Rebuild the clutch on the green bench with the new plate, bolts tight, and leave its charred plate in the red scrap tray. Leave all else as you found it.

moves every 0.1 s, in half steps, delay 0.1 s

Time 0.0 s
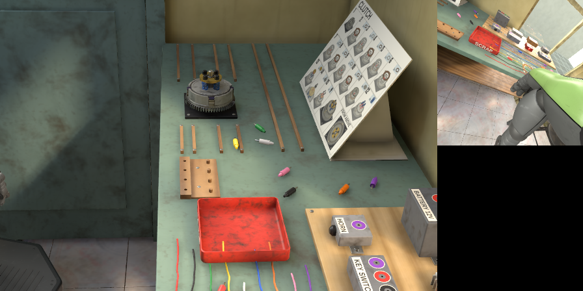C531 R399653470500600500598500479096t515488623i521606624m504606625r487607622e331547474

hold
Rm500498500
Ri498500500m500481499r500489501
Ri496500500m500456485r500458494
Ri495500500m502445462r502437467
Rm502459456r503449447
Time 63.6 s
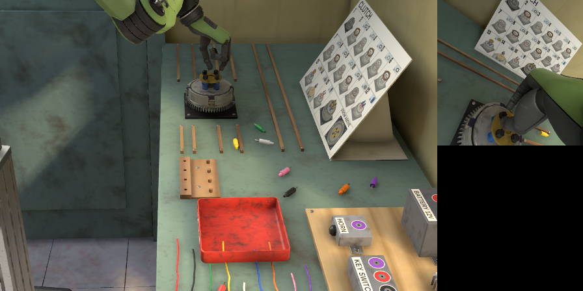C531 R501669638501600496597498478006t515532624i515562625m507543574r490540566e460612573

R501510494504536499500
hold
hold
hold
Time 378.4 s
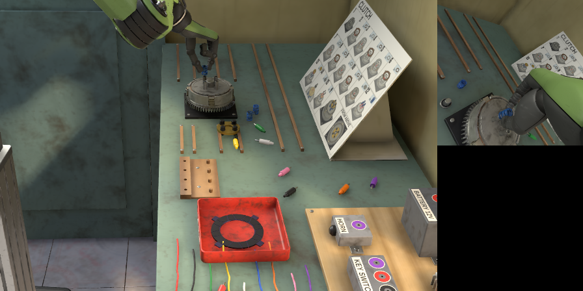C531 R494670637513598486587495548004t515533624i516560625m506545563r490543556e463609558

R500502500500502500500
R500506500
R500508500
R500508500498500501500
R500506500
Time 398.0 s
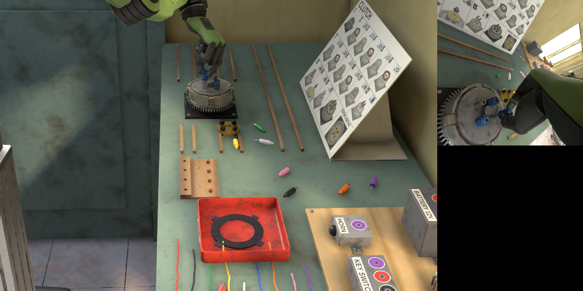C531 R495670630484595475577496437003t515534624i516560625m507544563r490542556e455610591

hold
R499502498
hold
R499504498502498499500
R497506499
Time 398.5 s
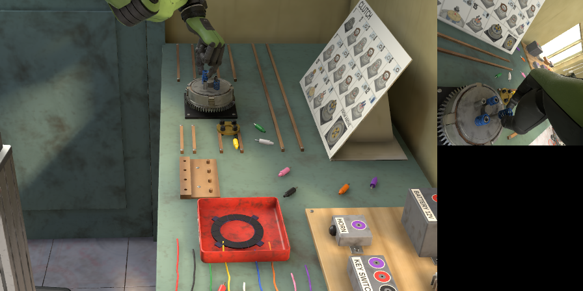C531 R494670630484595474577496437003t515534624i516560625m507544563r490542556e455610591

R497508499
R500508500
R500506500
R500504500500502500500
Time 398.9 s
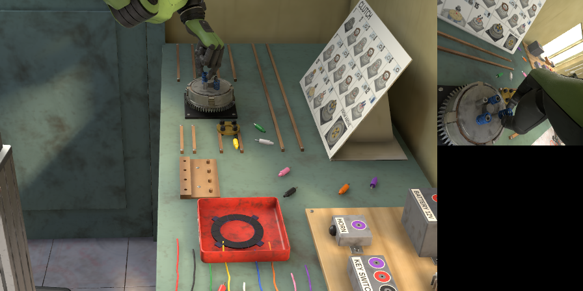C531 R494671630485596475578496437003t515534624i516560625m507544563r490542556e455611590

R500502500
hold
hold
R500502500
R500506500
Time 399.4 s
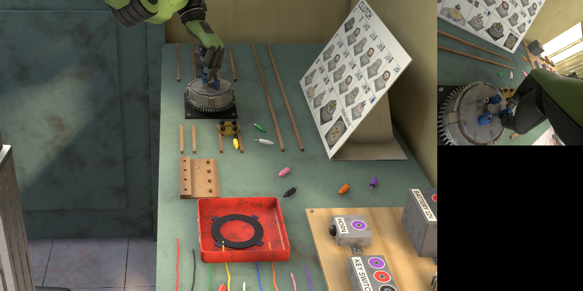C531 R494672630484596475577496437003t515534624i516560625m507544563r490542556e455611590

R500510500
R500512500501502502500
R500514500
R500514500
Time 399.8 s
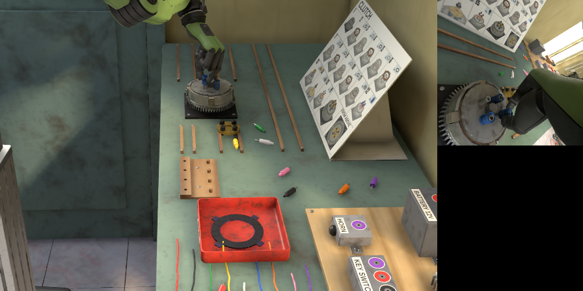C531 R494674630484596476577497436003t515534624i516560625m507544563r490542556e454611591

R500512500502502499500
R500508500
hold
hold
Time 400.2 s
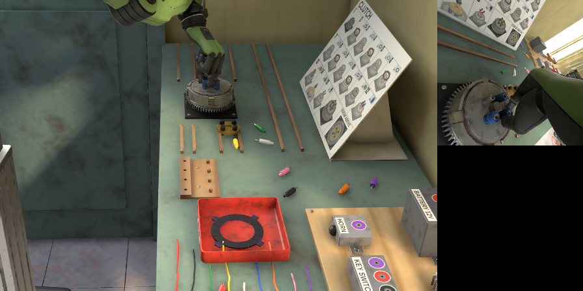C531 R494676630483596477576498435003t515534624i516560625m507544563r490542556e454611592

hold
Rt500505499i501494499
Rt501500500i500499500
Rt500498500i500501500
Rt500497500i500503500
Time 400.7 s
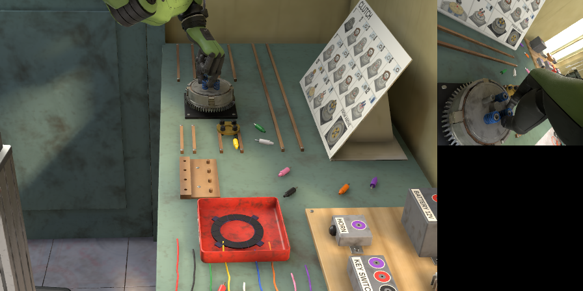C531 R494676630483596477576498435004t515533624i516561626m507544563r490542556e454611592

Rt500497500i500504500
hold
Rt500498500m500500503r500499504
Rt500498500m500500506r500499505
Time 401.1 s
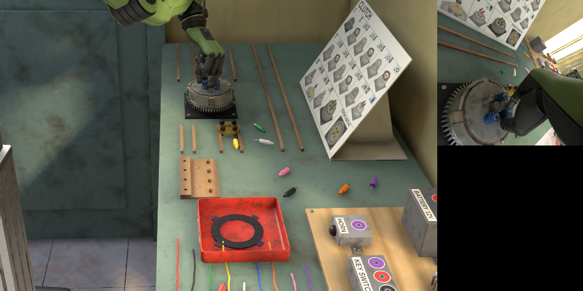C531 R494676630483596477576498435010t515530624i515565626m507544563r490542556e454611592

Ri500501500r500500507
Rr500499506
R500496500t500499500m499500502
R498490501498500501500m499500502r500499503
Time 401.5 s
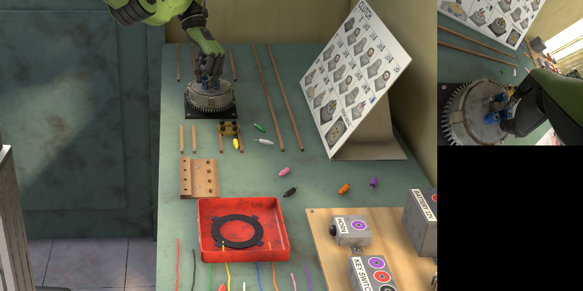C531 R494676630483596477576498435012t515528624i515566626m507544569r490541563e454611592

R498482501497498499500
R498472501499496498500m500500502
R499472506500488500500m500500502
R500478517505478504500m500500502
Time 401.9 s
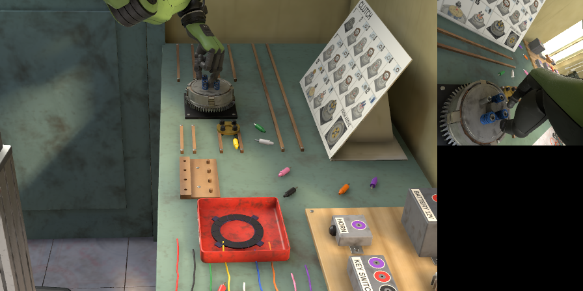C531 R494673630484596476577497436012t515528624i516567626m506544571r490540566e454611591

R499488537512462506500m500500502
R499498562518444509500m500500502
R497504580523430508500
R497508587525422505500
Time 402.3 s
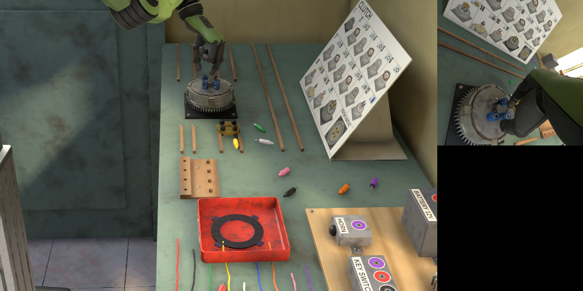C531 R494670637486597479591504459012t515528624i516567626m506543573r490540566e455611588

R496518586524420500500
R495534581522420497500
R496550568519426496500
R496560551517436493500
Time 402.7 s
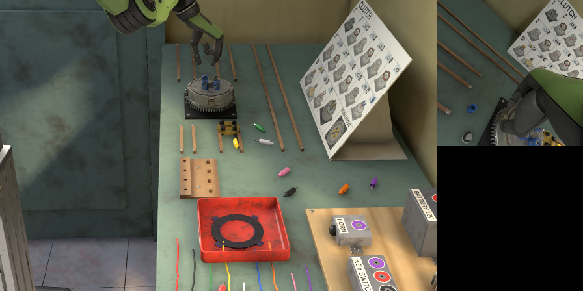C531 R494674655494599489599508515012t515528624i516567626m506543574r490540566e454613585

R496558537515450494500
R497550524511464495500
R499532513508478497500
R499514506503490498500
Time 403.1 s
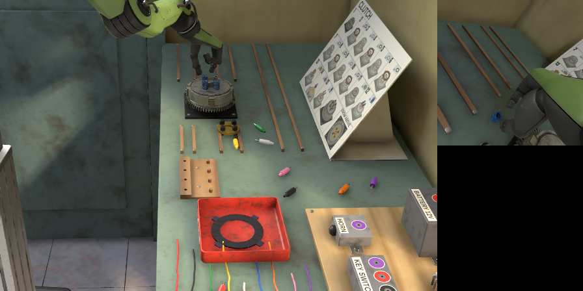C531 R494685664500600497586501550012t515528624i516567626m506543574r490540566e451615584

hold
hold
hold
R500504500
R501508502501500502500
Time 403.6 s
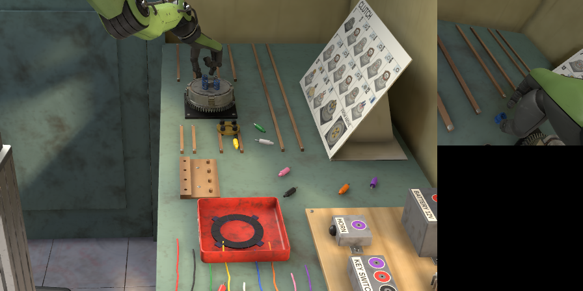C531 R494687665501600499584500554012t515528624i516567626m506543574r490540566e451616584

R501512502
R500514500
R499516498
R500518500501500502500
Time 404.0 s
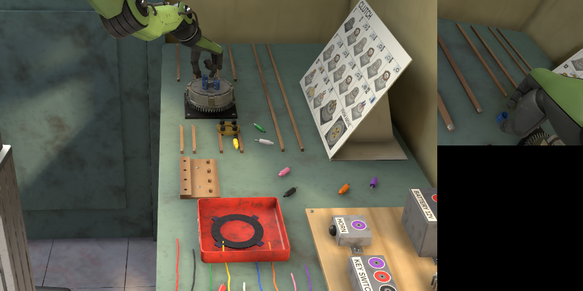C531 R494690665500600499584500554012t515528624i516567626m506543574r490540566e450616586

R500514500
R500510500
R502506499
hold
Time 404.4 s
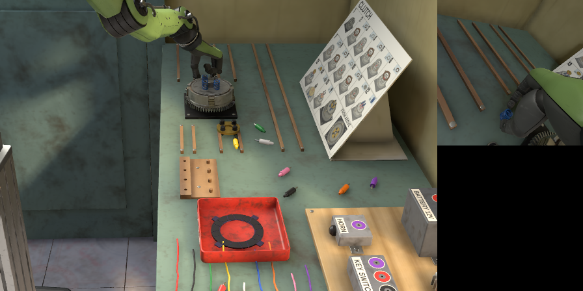C531 R494692665499600500584501554012t515528624i516567626m506543574r490540566e449616587

hold
hold
Rt500504500i500495500
hold
Ri500495500
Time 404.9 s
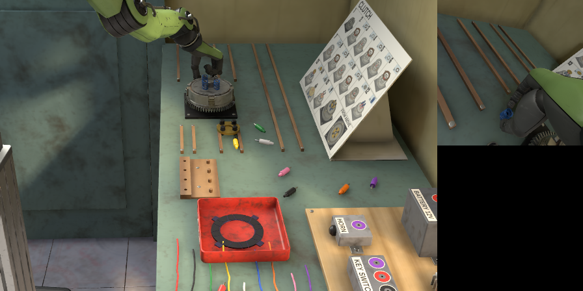C531 R494693665499600500584501554009t515529624i516564626m506544574r490540566e449616587

Rt500501500i500499499
Rt500503499i500495498r500500499
Rt500508498i501491497m500500497r500500497
Rt501510497i502489497
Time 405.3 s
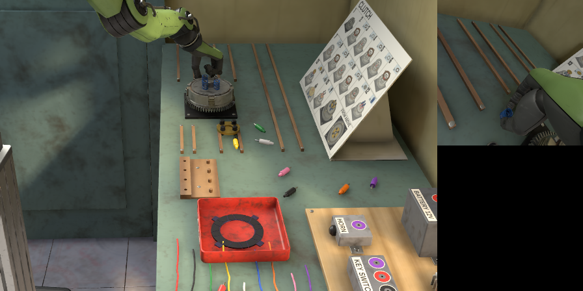C531 R494693665499600500584501554005t515532624i516560625m506544573r490540565e449616587

Rm500500497r500500497
Rt501510497m500500497r500500497
Rm500500497r500500497
R498496501m500500497r500500497
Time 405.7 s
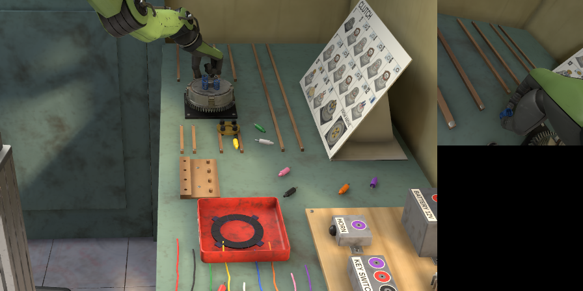C531 R494693665499600500584501554004t515533624i516559625m506544569r490540561e449616587

R498490501m500500497r500500497
R499480498499504498500
R501468497498510501500m500500497r500501498
R503450491499526503500
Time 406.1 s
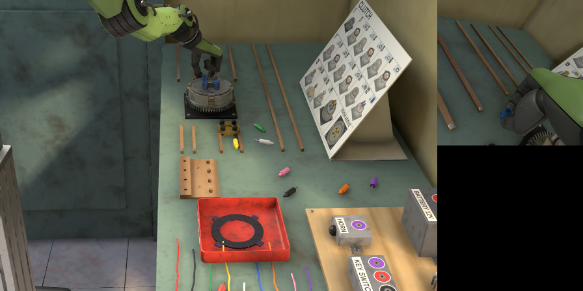C531 R494689664499600499586501552004t515533624i516559625m506544566r490540558e450615585

R507432478499548506500m500500497r500501499
R511422460497566507500
R515424444498576504500m500501498r499501499
R518438427497582499500
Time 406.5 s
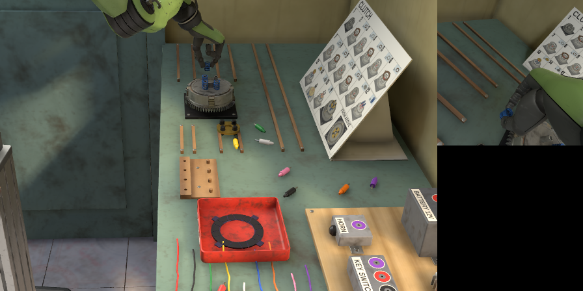C531 R496674657496600500599504512004t515533624i516559625m506544563r490542557e455613582

R521456418497584495500
R521472418494578492500
R518484427494568492500
R512496448495550493500
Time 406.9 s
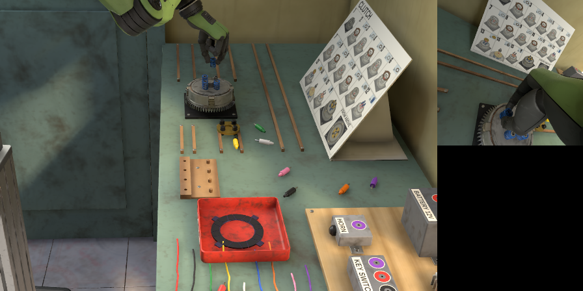C531 R500668643500600499593500464004t515533624i516559625m506545562r489542556e458611580

R507506471499534496500
R504514488500518500500
R502514496500508500500
R500510500500504500500t502509498r500501499
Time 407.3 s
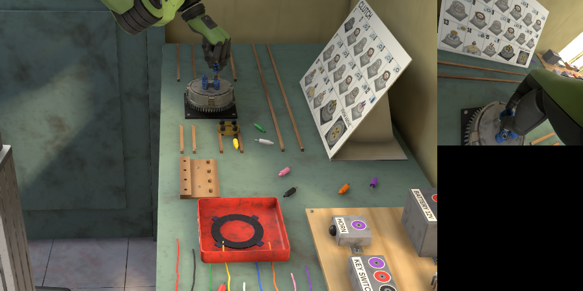C531 R501669638502600498583498444004t515533624i516559625m506545562r489542556e458611582

hold
R499502498500500500500
hold
R500500500
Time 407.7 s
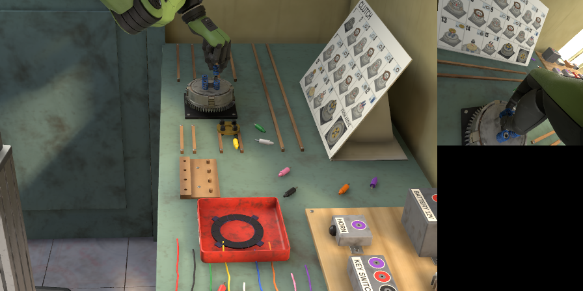C531 R501670637502600499583498444004t516533624i516559625m506545562r489543555e457611582

hold
R498500501498500501500
R498504501
R498506501498500504500
R500508500
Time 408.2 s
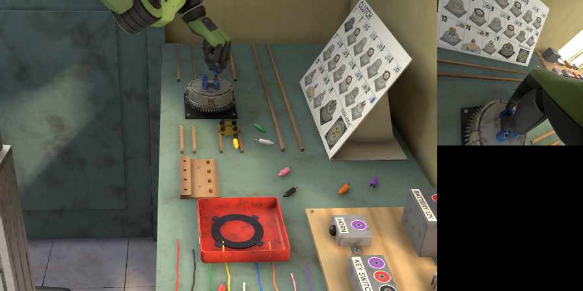C531 R501671638501600498583498444004t516533624i516559625m506545562r489543555e457611583

R500508500
R500506500
R500504500
R500504500
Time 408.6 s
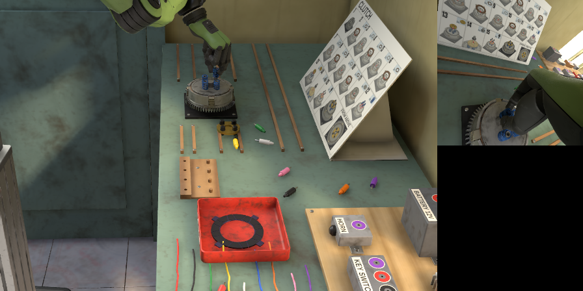C531 R501672638500600497583499444004t516533624i516559625m506545562r489543555e457611584

hold
hold
hold
R500502500
R500506500
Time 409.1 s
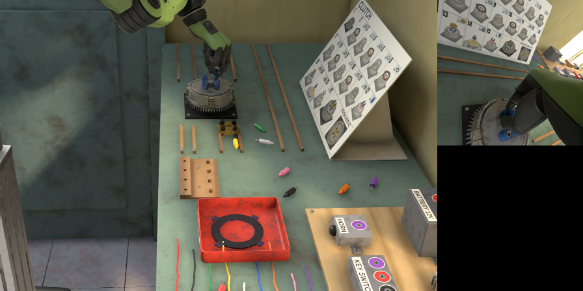C531 R501673638500600498583499444004t516533624i516559625m506545562r489543555e457611584

R500510500501500502500
R498512501
R500512500503500501500
R500512500
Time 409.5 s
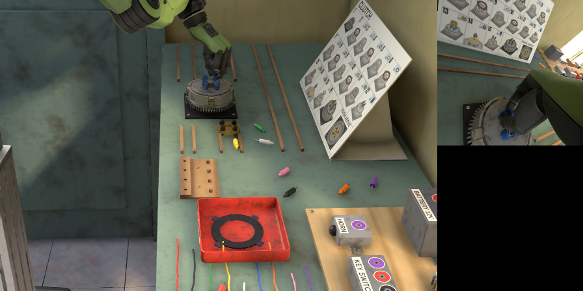C531 R501675638499600498583500444004t516533624i516559625m506545562r489543555e456612584

R499512498
R500508500
R500504500
hold
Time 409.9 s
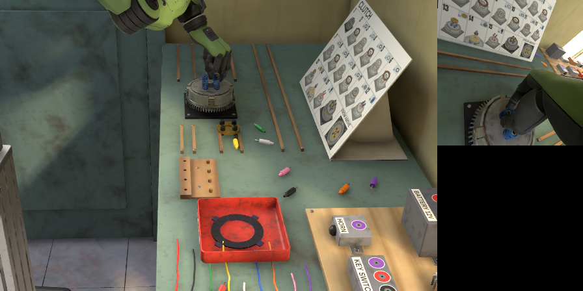C531 R501677638499600499583501444004t516533624i516559625m506545562r489543555e456612584

hold
Rt500505499i500495499
Rt499500500i500500501
Rt500499500i500501500
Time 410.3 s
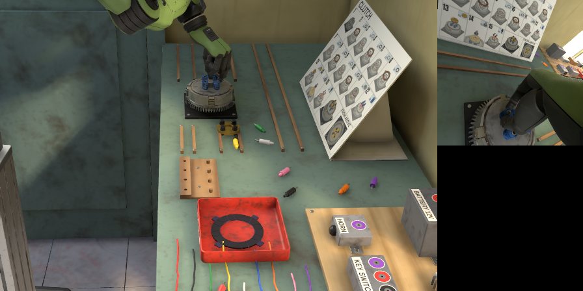C531 R501677638499600499583501444005t516532624i516560625m506545562r489543555e456612584

Rt500497500i500502499
Rt500497500i500503499
hold
Rt500498500i500503500m500500502r500499503
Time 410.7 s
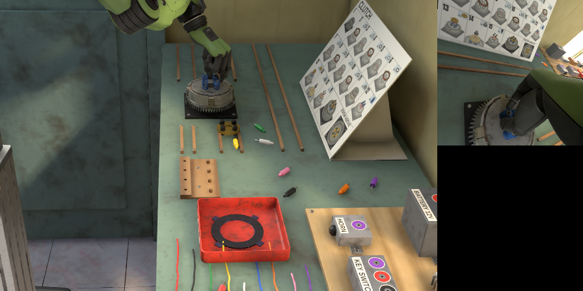C531 R501677638499600499583501444009t516529624i516563625m506545562r489543555e456612584

Ri499502500m500498507r500499505
Rm500498508r500499505
Ri499501500m500500507r500499505
R498496501m500500505r501499505
